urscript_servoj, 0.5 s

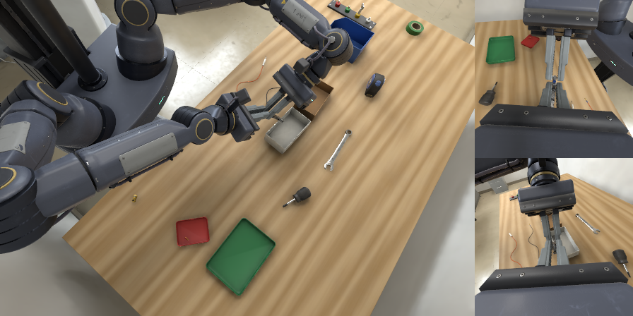R joints 20 50 55 109 85 -13 -140, 515 78 189, 43 74 -51, 84 -53 -6, 10. L joints 31 71 75 63 146 -95 -87, 525 97 168, -38 -66 -64, -87 50 0, 9. Torso joints 486. Camera 593 -285 772, -12 35 -93, 89 45 5
servoj([0.3471, 0.8710, 0.9631, 1.9000, 1.4754, -0.2206, -2.4477]) # right
rq_move(233) # right
servoj([0.5367, 1.2425, 1.3065, 1.0957, 2.5499, -1.6532, -1.5130]) # left
rq_move(235) # left
set_torso([0.486])

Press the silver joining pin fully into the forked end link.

servoj([0.3375, 0.8681, 0.9702, 1.8761, 1.5734, -0.2310, -2.5381]) # right
rq_move(232) # right
rq_move(255) # left
